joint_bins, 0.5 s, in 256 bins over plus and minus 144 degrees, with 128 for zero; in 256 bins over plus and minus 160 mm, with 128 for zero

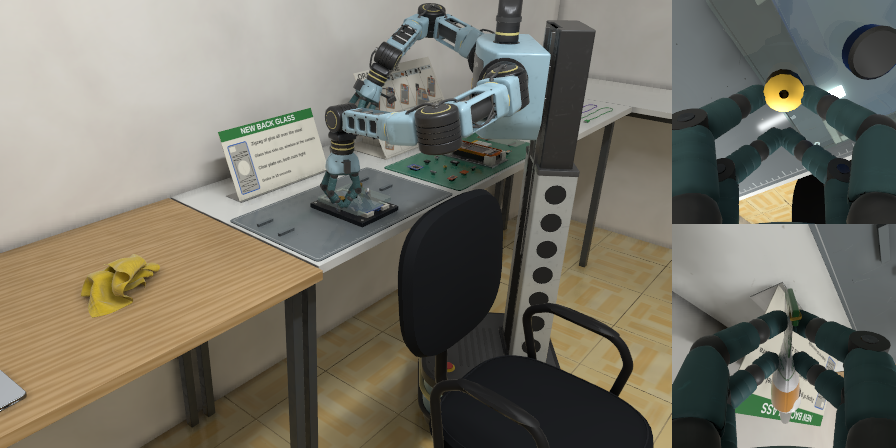R joints 117 53 -118 129 74 -60 -34, 466 -137 152, 44 16 -88, -40 92 -4, 0, tips 18 -4 129, 19 9 129, -19 13 129, -19 -11 130. L joints 77 58 -88 106 -99 83 -109, 459 251 52, 0 0 -100, -92 -39 0, 20, tips 19 18 130, 19 -18 130, -19 -7 129, -19 3 129. Torso joints 663. Base. Camera 301 1733 685, 11 -90 -43, -99 -12 0

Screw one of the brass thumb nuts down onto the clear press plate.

128 128 128 128 128 128 128 0 128 128 128 128 128 128 128 128 128 128 128 128 130 128 126 127 128 127 110 12 128 128 128 128 128 128 128 128 128 128 128 128 128 128 128 128
